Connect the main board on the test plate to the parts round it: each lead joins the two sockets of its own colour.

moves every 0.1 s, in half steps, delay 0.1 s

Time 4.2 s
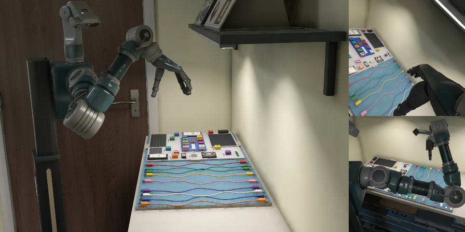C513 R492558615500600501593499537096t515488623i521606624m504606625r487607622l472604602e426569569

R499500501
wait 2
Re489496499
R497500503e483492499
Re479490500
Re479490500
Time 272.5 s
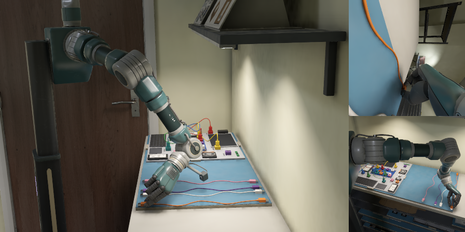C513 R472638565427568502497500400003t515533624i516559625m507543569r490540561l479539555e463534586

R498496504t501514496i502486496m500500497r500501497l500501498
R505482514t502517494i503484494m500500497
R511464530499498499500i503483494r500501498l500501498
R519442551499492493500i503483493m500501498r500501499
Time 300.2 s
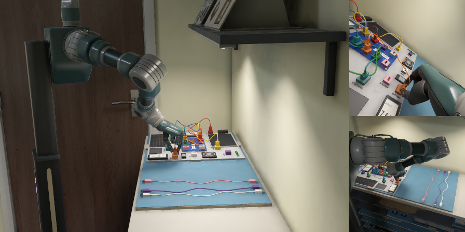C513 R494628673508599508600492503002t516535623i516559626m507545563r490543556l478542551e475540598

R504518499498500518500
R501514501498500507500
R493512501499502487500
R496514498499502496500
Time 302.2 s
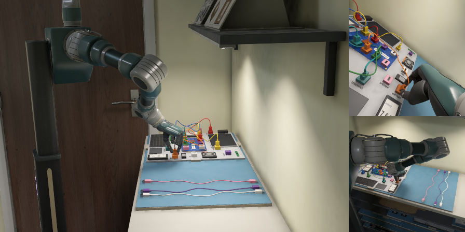C513 R494628673506600507600494504004t516532624i516559626m507545562r490543556l478542551e475539598

Rt500504499i501496499m500500502
Rt500501500i500498500m500500499r500500499l501500500
Rt500499500i499500500l500501499
Ri499501500
Rt500498500i500502500l500500499
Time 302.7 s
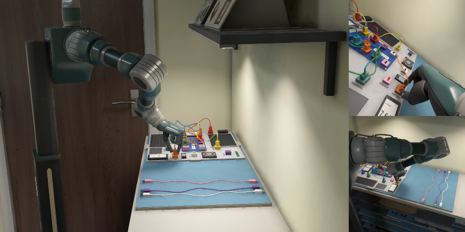C513 R494628673506600507600493503007t516531625i515560626m507545563r490543556l478542551e475539598

Rt500498500i500503500
Rt500495500i500507500m500500501r500500501l501499501
Rt499496500i499506499m500500504r500500503l500500503
Rt499498500i499503499m500499504r500499504l500499503
Rm499499507r500498507l501498506
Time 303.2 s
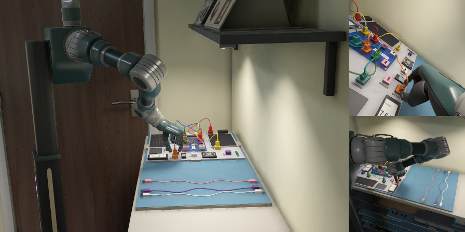C513 R494628673506600507600493503013t516527625i515566626m507544564r490542557l478541552e475539598

Rm499500505
R497498503r499501503l500500503
R497492503m500500502r500500502l500500502
R497472500499502499500i500499500m500500502r500500502l500500502
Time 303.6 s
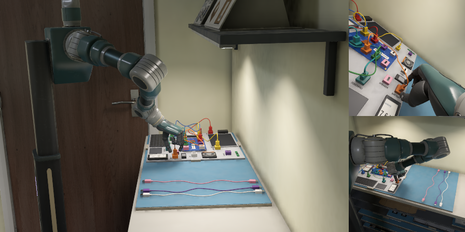C513 R494628673506600507600494503014t515526625i515567625m506544571r490541564l479539558e475539598

R500450497497506500500m500500502
R506426492492516500500m500500502r500499501e499470490
R514410485484528501500m500500502e510464499
R520412474480534502500e512464505
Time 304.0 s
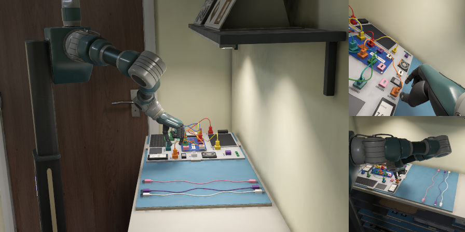C513 R495619672507600504600493498014t515526625i515567626m506543573r490541566l479539560e474535596

R526424466480536505500
R531442454481536506500
R534456445481534506500
R533468438480534507500
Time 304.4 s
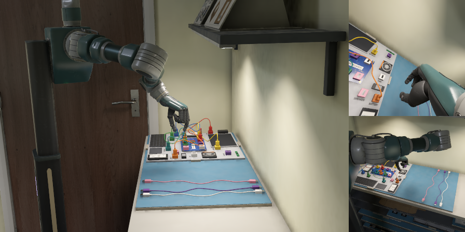C513 R500603664503599490597495475013t515526625i515567626m506543574r490540566l479539560e476529597

R530478438481536509500
R526490436481536509500e497488494
R521498433482534510500e496490496
R512502433485534511500e492494491
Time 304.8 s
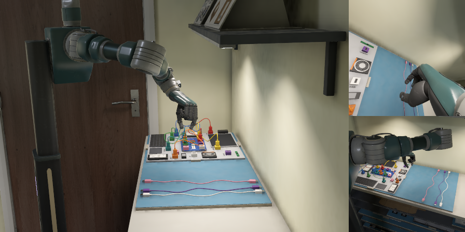C513 R507598650492597477588496452013t515526625i515567626m506543574r490540566l479539560e475526596

R504506432485534511500e491500490
R495508432484536512500e492502491
R488512433485536513500e492500491
R479516435486534515500e488502487
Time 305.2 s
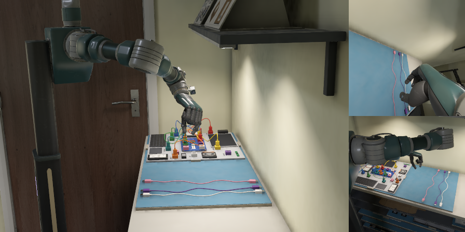C513 R508599635477593471573497432013t515526625i515567626m506543574r490540566l479539560e473526594

R472520439488534516500
R465522440489534515500
R464524441491534516500
R459526443492534518500
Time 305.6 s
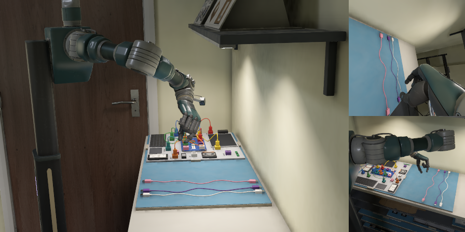C513 R502603622460587471554498416013t515526625i515567626m506543574r490540566l479539560e471527592

R456528445492534518500
R451532445493534517500
R448536445495534518500
R445542445496534520500
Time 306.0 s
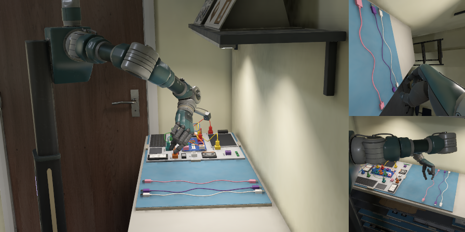C513 R493610610442579479532499405013t515526625i515567626m506543574r490540566l479539560e468529589

R442546444498534518500
R442548447499532517500
R443548449499528514500
R448544458500516508500e493506495
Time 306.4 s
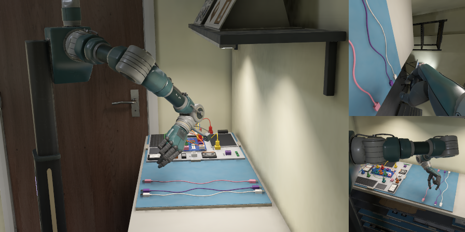C513 R481619599429570494508500400013t515526625i515567626m506543574r490540566l479539560e465531587

R456538466
R467528478
R475520485
R488510492
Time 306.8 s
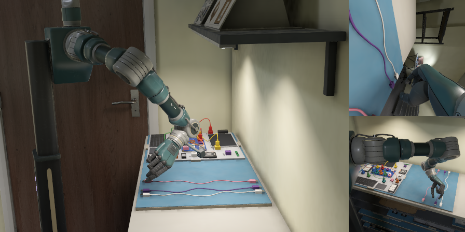C513 R472627592426567499501500400013t515526625i515567626m506543574r490540566l479539560e463532585

hold
R499498501
hold
R499500501
R503514506
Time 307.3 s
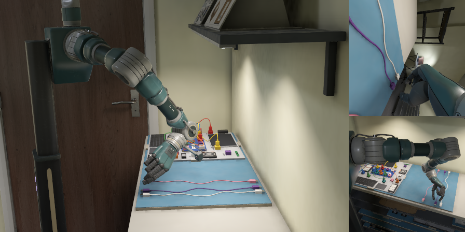C513 R471629590426567499501500400013t515526625i515567626m506543574r490540566l479539560e462532585

R508528509
R509534510
R505532506
R500524503501500499500
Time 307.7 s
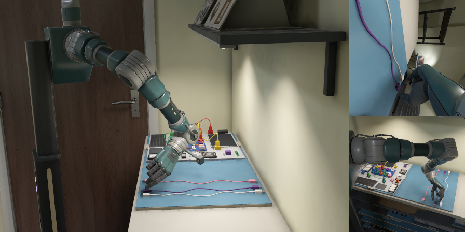C513 R472633592426567499501500400013t515526625i515567626m506543574r490540566l479539560e465536588

R499516501
hold
hold
hold
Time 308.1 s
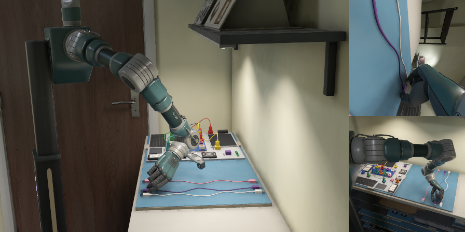C513 R473637592426567500501501400013t515526625i515566626m506543574r490540566l479539560e467538590

Rt500506500i501494500
hold
R497500503t500506500i501494500
Rt500505500i500494500
Rt500505500i500498500
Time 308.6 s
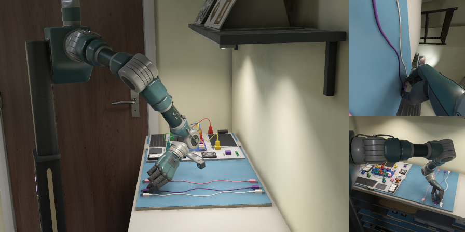C513 R473637592426567500501501400006t515532625i516562626m506543574r490540566l479539560e467538590

Rt500503499i500496499
Rt501507497i502492497m500500498r500501498l500500498
Rt501509496i502489496m500500497r500500497l501500497
Rt501505498i501493498m500500497r500500497
